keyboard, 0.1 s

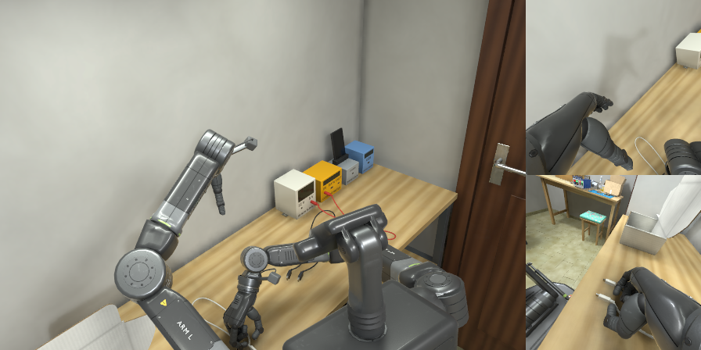R -106 998 794, 25 93 -28, -75 0 -66, 8, tips 17 30 106, 18 63 108, 7 43 74, -10 40 66, -22 39 60. L -181 649 966, 0 100 0, 54 0 -84, 96, tips 15 12 123, 21 -106 124, 4 -106 125, -13 -107 122, -28 -104 102. Base. Camera 1012, -4 52 86, 100 7 0

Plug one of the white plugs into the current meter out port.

R> f3 s1
